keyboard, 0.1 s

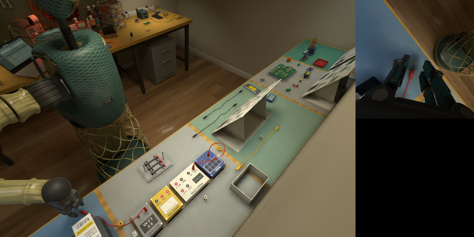R -486 838 261, -21 98 6, 24 -1 97, 35. Base. Camera 893, -3 73 68, 100 3 0

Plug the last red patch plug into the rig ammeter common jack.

> f8
